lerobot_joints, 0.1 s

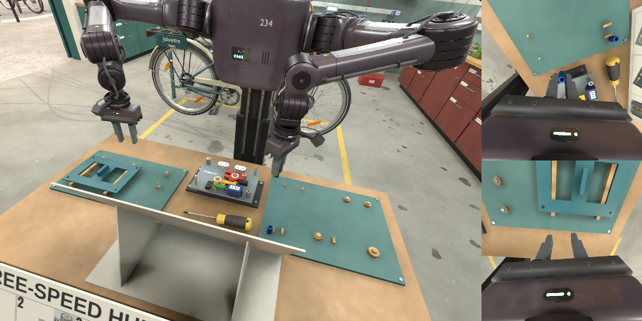R joints 112 82 -125 122 -77 -5 -61, 352 -354 95, 0 0 -100, 17 -99 0, 36. L joints 103 44 -114 127 -73 -1 55, 358 153 109, 0 0 -100, 90 -44 0, 13. Torso joints 803. Base. Camera 908 144 548, -78 -15 -61, -25 97 8
{"right_j1.pos": 112.1, "right_j2.pos": 82.2, "right_j3.pos": -125.5, "right_j4.pos": 122.5, "right_j5.pos": -77.0, "right_j6.pos": -5.0, "right_j7.pos": -60.7, "right_grip.pos": 33, "left_j1.pos": 102.9, "left_j2.pos": 43.9, "left_j3.pos": -113.8, "left_j4.pos": 126.9, "left_j5.pos": -72.6, "left_j6.pos": -1.4, "left_j7.pos": 54.7, "left_grip.pos": 12, "t1.pos": 802.9, "forward.pos": 0.0, "left.pos": 0.0, "turn_left.pos": 0.0}

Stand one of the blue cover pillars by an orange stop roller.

{"right_j1.pos": 112.0, "right_j2.pos": 82.2, "right_j3.pos": -125.5, "right_j4.pos": 122.5, "right_j5.pos": -76.9, "right_j6.pos": -5.1, "right_j7.pos": -60.8, "right_grip.pos": 33, "left_j1.pos": 100.8, "left_j2.pos": 36.2, "left_j3.pos": -111.1, "left_j4.pos": 129.6, "left_j5.pos": -73.1, "left_j6.pos": -2.5, "left_j7.pos": 63.3, "left_grip.pos": 8, "t1.pos": 803.2, "forward.pos": 0.1, "left.pos": 0.1, "turn_left.pos": 0.0}
